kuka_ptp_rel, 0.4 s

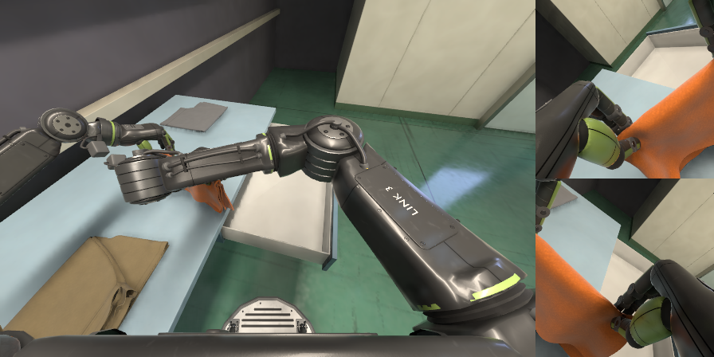R joints 93 -18 -92 87 46 -113 116, 430 159 1010, 26 -5 -96, 91 -32 26, 4, tips 15 30 124, 21 48 125, 3 49 127, -13 47 121, -28 49 109. L joints 58 71 -49 98 103 -54 -25, 516 302 1009, 16 -20 -97, -70 67 -25, 3, tips 18 -30 124, 21 -49 125, 4 -48 126, -13 -47 122, -28 -49 110. Torso joints 410. Base. Head 0 49. Camera 100 2 1377, 66 0 -75, 0 -100 0

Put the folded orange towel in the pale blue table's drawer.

R: PTP_REL {A1 -0.07, A2 0.03, A3 -0.08, A4 -0.38, A5 -0.05, A6 0.34, A7 -0.26}
R: GRIP(0.0)
L: PTP_REL {A1 0.09, A2 -0.38, A3 -0.08, A4 -0.52, A5 -0.05, A6 -0.17, A7 -0.19}
L: GRIP(0.2)
SET_base({forward -48.7, left -1.2, turn_left -8.30})
